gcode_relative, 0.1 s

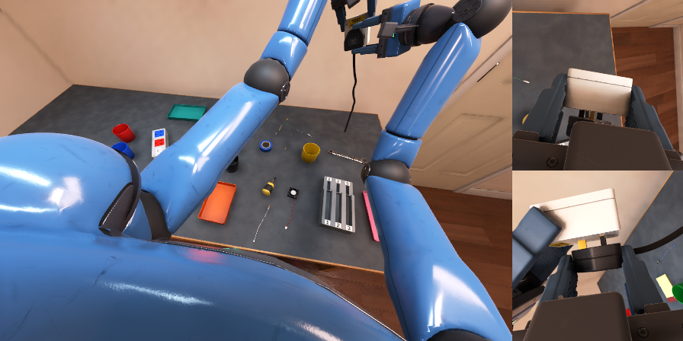R 726 -26 434, 58 69 -43, -20 -39 -90, 46. L 777 -5 458, 47 -43 -77, -10 -90 43, 59. Base. Camera 95 26 635, 50 20 -84, 38 -93 0

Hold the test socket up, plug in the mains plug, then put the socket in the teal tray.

T1 G91 G1 X-5.9 Y-3.3 Z3.6 A-0.8 B-1.9 C1.7 S64.5
T2 G91 G1 X0.0 Y0.0 Z0.0 A0.0 B0.0 C0.0 S43.7
